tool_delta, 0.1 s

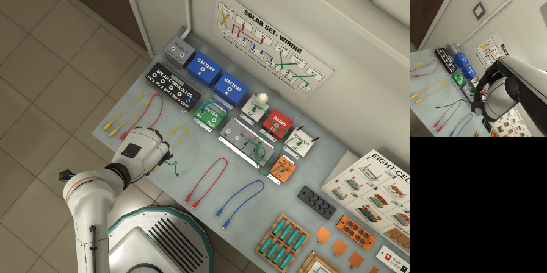R -133 987 106, 25 96 -9, 35 0 94, 0, tips 25 53 154, 26 78 157, 9 64 89, -14 61 79, -31 59 72. Base. Camera 1404, 1 99 16, 100 -1 0

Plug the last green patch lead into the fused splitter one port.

R506500534497498489500t501506497i501494497m500500500r500500500l501500500 B500500500
